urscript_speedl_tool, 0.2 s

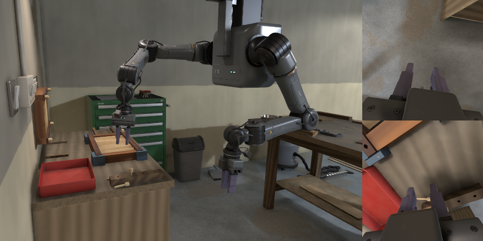R -249 327 1143, -8 100 -4, 99 8 10, 28. L 190 466 996, -8 99 -8, -39 4 92, 35. Base. Camera 458, 0 20 98, 100 -2 0

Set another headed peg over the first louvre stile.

speedl(in_tool([-0.097, 0.010, -0.007, -0.27, 0.10, -0.41]), a=5) # right
rq_move(179) # right
speedl(in_tool([0.000, 0.000, 0.000, 0.00, 0.00, 0.00]), a=5) # left
rq_move(161) # left
set_base([0.000, 0.000, 0.00])
